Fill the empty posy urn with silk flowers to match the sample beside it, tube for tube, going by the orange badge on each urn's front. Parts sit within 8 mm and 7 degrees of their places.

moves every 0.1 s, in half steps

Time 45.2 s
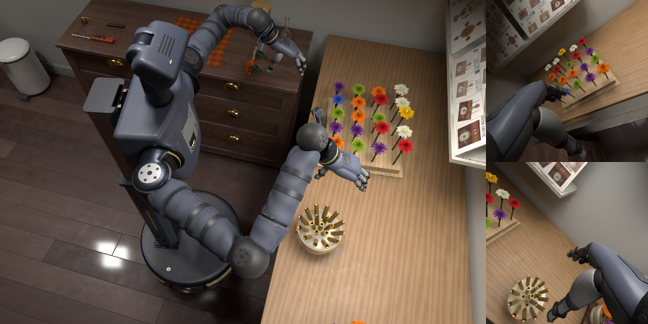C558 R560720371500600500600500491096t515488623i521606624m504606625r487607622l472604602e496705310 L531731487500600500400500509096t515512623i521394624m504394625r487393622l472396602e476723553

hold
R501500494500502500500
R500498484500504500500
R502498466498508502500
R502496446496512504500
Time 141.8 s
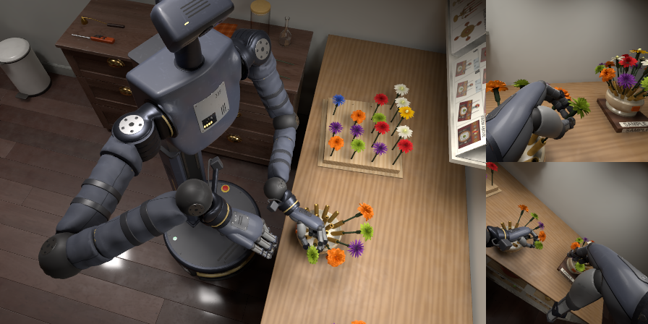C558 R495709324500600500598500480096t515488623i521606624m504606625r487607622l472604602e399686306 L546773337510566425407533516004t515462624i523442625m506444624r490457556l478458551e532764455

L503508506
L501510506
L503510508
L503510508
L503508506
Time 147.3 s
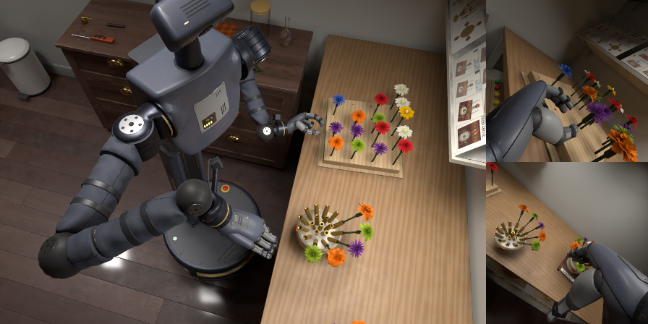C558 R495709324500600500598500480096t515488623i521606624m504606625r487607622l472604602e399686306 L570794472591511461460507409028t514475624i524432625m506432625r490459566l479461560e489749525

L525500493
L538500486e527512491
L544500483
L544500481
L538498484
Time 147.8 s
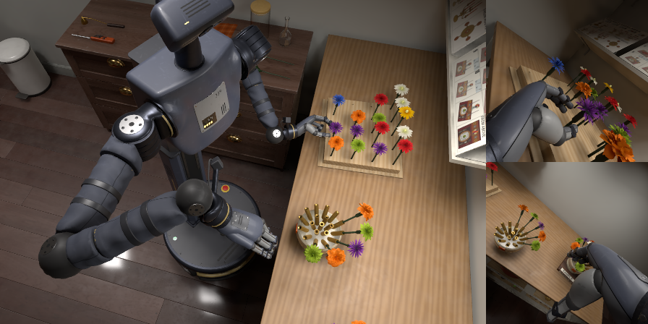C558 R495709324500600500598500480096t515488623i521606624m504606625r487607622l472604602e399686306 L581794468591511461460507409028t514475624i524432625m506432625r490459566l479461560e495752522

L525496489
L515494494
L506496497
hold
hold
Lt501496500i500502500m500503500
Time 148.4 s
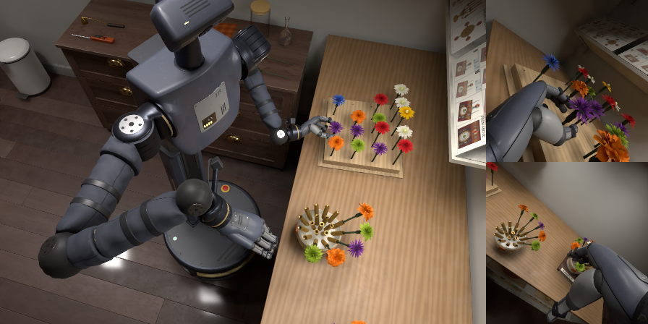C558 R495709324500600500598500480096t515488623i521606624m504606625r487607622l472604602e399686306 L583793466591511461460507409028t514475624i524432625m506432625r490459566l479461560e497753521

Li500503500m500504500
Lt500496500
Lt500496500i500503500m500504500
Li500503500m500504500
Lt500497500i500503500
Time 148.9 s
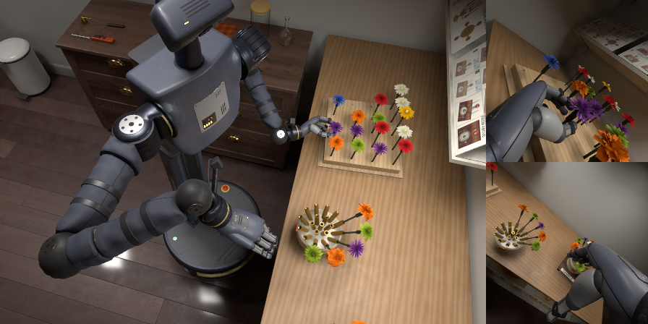C558 R495709324500600500598500480096t515488623i521606624m504606625r487607622l472604602e399686306 L583793466591511461460507409017t515469624i524436625m506438625r490459566l479461560e497753521

Lt500497500i500503500m500504500
Lt500497500i500503500m500504500
Lt500496500i500503500m500504500
Lt500496500i500504500m500504500
Lt500501500m500499500
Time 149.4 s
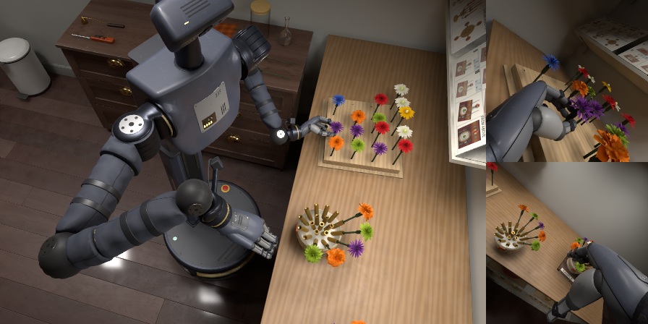C558 R495709324500600500598500480096t515488623i521606624m504606625r487607622l472604602e399686306 L583793466591511461460507409010t515466624i524440625m506442625r490459566l479461560e497753521

Lt500499500i500499500m500501500
Lt500493498i499501499m500502499r500500499l500500499
Lt501488497i499502499m500505498r500500497l500500497
Lt501488496i499505498m499505497l501500497
Lr500500497
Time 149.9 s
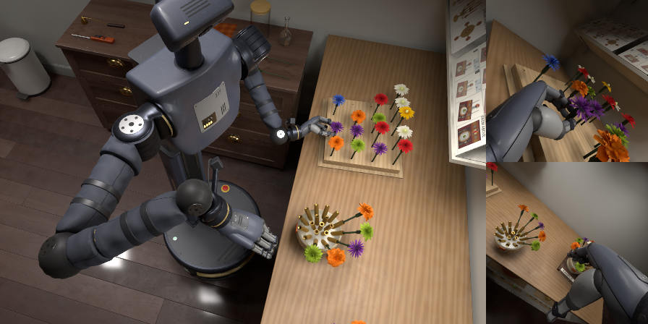C558 R495709324500600500598500480096t515488623i521606624m504606625r487607622l472604602e399686306 L583793466591511461460507409008t515464624i523440625m507442625r490460564l479461558e497753521

Li499506499m499506498r500500497l501499497
Lm500506498
Lr500500497l500500498
L500498500r500500497l500500498
L500490500
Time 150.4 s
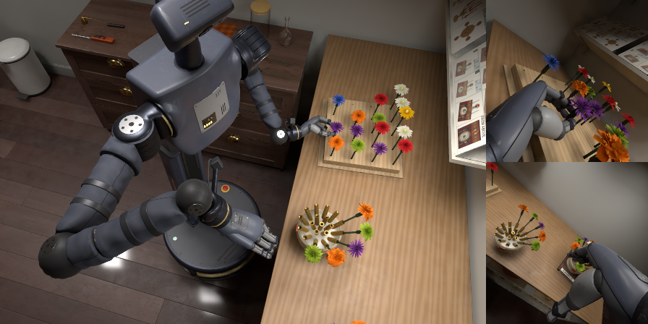C558 R495709324500600500598500480096t515488623i521606624m504606625r487607622l472604602e399686306 L583793466591511461460507409006t515464624i523442625m506443625r490460560l479461554e497753521

L500478500
L498458500r500499498l500499498
L498440500
L500424496500502498500e507474529
L505410491500506498500r499499499l500499499e514470532
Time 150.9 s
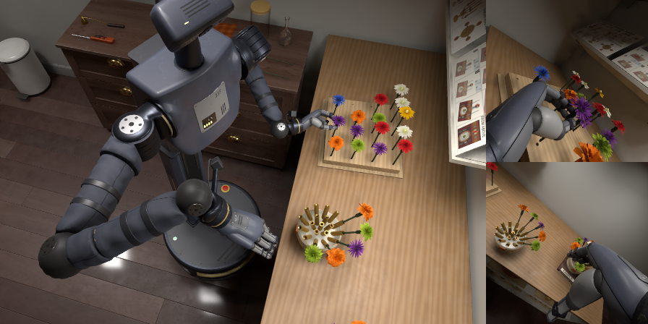C558 R495709324500600500598500480096t515488623i521606624m504606625r487607622l472604602e399686306 L583783466591511461460507409006t515463624i523442625m506443625r491459557l479460552e497749525

L515398476498512496500e525470531
L524394463499518494500e537474526
L526402445499526492500i500504498r500498499e548478518
L524414430499530492500e553484510
L515434417499534494500
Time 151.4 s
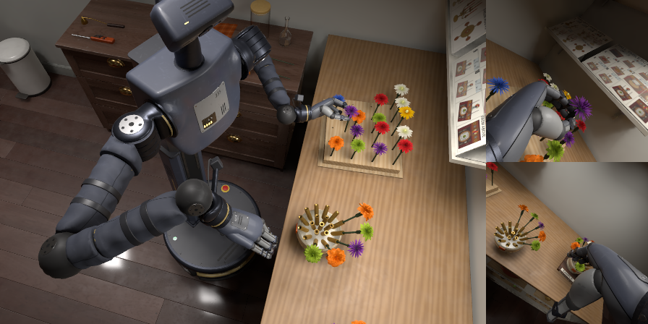C558 R495709324500600500598500480096t515488623i521606624m504606625r487607622l472604602e399686306 L588754454583506444444509418005t515463624i524442625m506443625r490457556l478459551e507743531

L505456406500534496500
L488480394502536498500
L475496382504538500500
L465508379508538501500
L459518379512538501500
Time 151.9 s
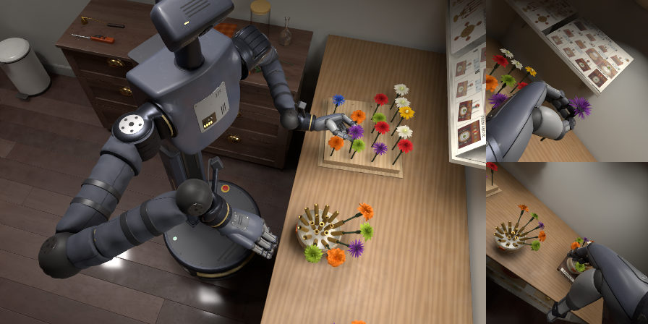C558 R495709324500600500598500480096t515488623i521606624m504606625r487607622l472604602e399686306 L585748427563507423422511438005t515463623i524442625m506444625r490457556l478459551e518749523

L455524380516536502500
L451526382518536502500
L447524383522536499500
L443522385525538497500
L436518386525538495500
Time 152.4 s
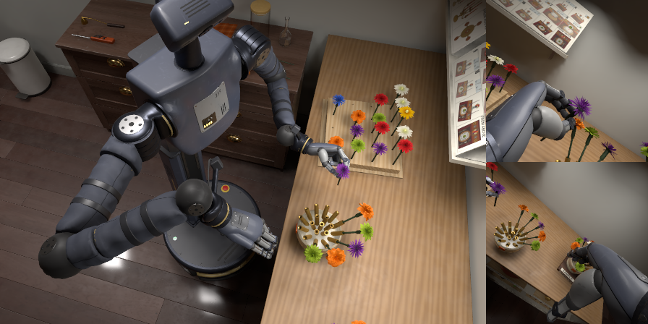C558 R495709324500600500598500480096t515488623i521606624m504606625r487607622l472604602e399686306 L570755392532523408406520472005t515463623i524442625m506444625r490457556l478459551e525757508

L430514387525536491500
L426510391525534489500
L419508394526534487500t501492498
L413510399526534487500
L410514403526532485500
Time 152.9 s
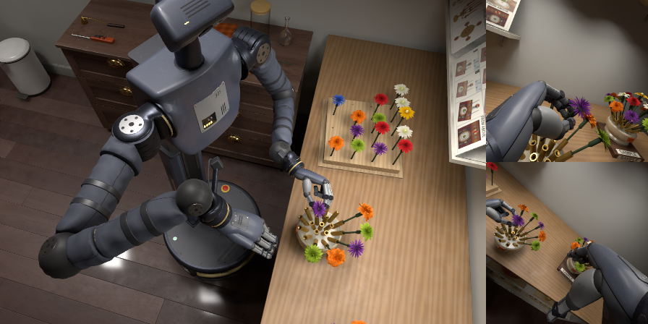C558 R495709324500600500598500480096t515488623i521606624m504606625r487607622l472604602e399686306 L549758363507542409406532508004t515463624i524442625m506444625r490457556l478459551e533762487

L415518414524530485500
L422522425524526487500
L440526443519520488500
L458530461513516491500
L480528482509510495500
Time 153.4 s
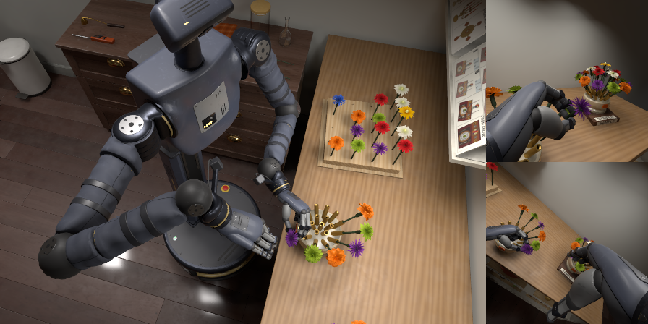C558 R495709324500600500598500480096t515488623i521606624m504606625r487607622l472604602e399686306 L531765345494558419415539534004t515462624i524442625m506444625r490457556l478459551e535763469

L496522498
L504514502502502500500
L502506502t502492498i499505499m500506498
hold
hold
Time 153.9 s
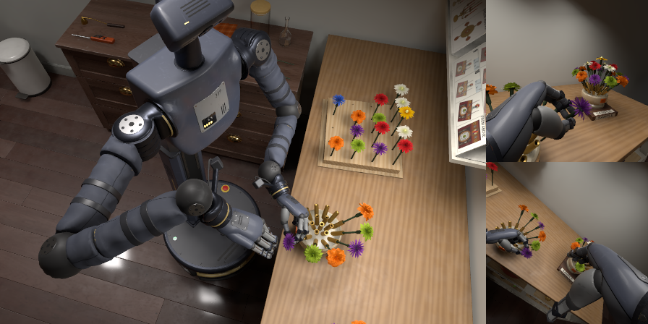C558 R495709324500600500598500480096t515488623i521606624m504606625r487607622l472604602e399686306 L530768345493560420416539537004t515463624i524443625m506444625r490457556l478459551e536763469

hold
L504504502498500498500t502490497m499506497
L506508505498502496500
L505510507498504496500
L505508507
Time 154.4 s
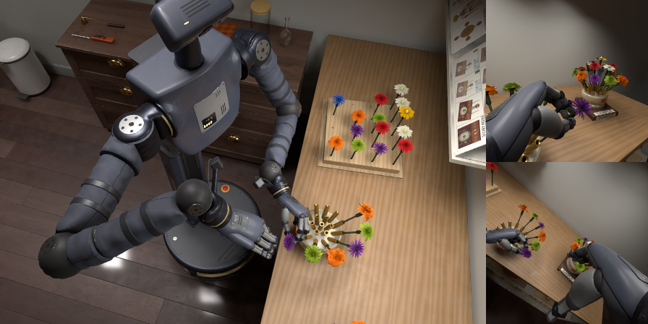C558 R495709324500600500598500480096t515488623i521606624m504606625r487607622l472604602e399686306 L531770345493559420417541538004t515463624i524443625m506445625r490457556l478459551e536763470

L506508505
L506508503
L506508505
L507508505
L507508505
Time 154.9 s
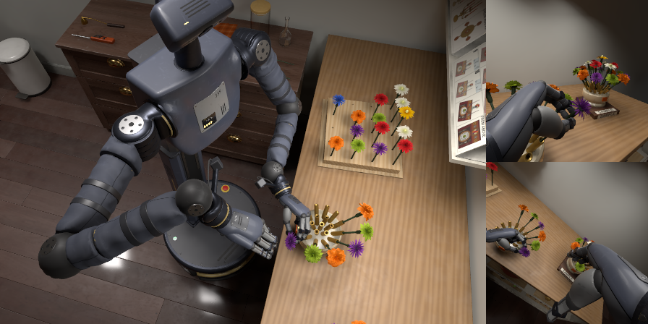C558 R495709324500600500598500480096t515488623i521606624m504606625r487607622l472604602e399686306 L532772347493559420417542538004t515463624i524443625m506445625r490457556l478459551e536763472

L506510505
L506510505
L506510505
L506508505
L506508505
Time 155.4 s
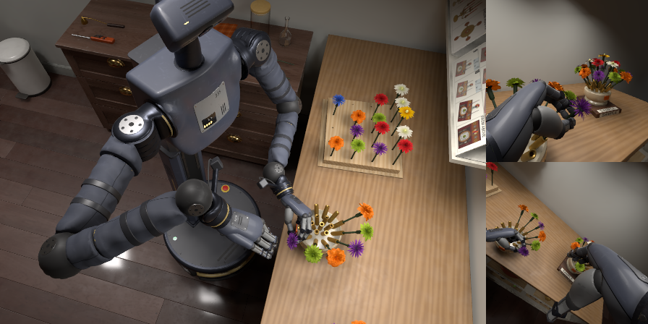C558 R495709324500600500598500480096t515488623i521606624m504606625r487607622l472604602e399686306 L534774348493559420417542538004t515463624i524443625m506445625r490457556l478459551e536763474

L506508505
L506510505
L506510505
L506510505
L506508505
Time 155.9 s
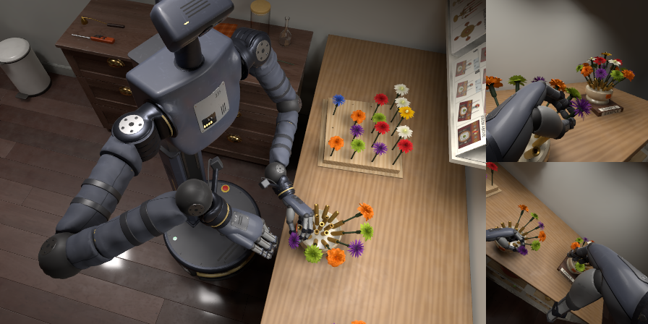C558 R495709324500600500598500480096t515488623i521606624m504606625r487607622l472604602e399686306 L535777349493559420417542538004t515463624i524443625m506445625r490457556l478459551e536762475

hold
hold
hold
Lt501494498i499503499m500503498
Lt500499500i500501500m500501500
Lt500501500i500499500m500499500
